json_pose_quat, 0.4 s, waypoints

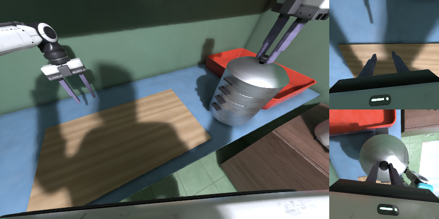R 529 -406 311, 0 0 -100, -100 -9 0, 35. L 560 350 123, -18 -10 -98, 50 -87 0, 57. Base. Head -4 50. Camera 147 -5 495, 64 -4 -77, -7 -100 0
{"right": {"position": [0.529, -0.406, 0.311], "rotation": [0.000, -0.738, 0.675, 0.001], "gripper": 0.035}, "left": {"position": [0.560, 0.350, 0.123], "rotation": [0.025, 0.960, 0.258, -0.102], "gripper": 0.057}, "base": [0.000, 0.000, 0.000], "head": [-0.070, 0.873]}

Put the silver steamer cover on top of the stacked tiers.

{"right": {"gripper": 0.052}}
